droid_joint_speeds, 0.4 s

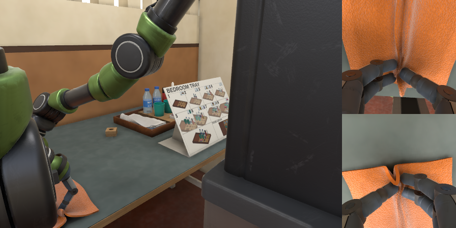R joints -22 31 38 43 -56 97, 585 53 34, 0 0 -100, -10 -99 0, 2, tips 0 -9 142, 12 10 145, -12 10 145. L joints -14 -5 88 40 -79 91, 404 71 33, 1 0 -100, -10 -99 0, 3, tips 0 9 142, 12 -11 144, -12 -11 145. Torso joints 773. Base. Camera -127 234 448, 62 -72 -31, -76 -65 0

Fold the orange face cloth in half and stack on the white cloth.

[0.00, -0.15, 0.55, -0.14, -0.31, 0.29, 1.00, 0.000, 0.000, 0.000, 0.000, 0.000, 0.000, 0.000, -0.003, -0.002, 0.00, -0.03, 0.31, -0.02, -0.23, 0.20, 1.00, 0.000, 0.000, 0.000, 0.000, 0.002, 0.000, 0.000, 0.000, 0.000, 0.000, 0.000, 0.000, 0.000]
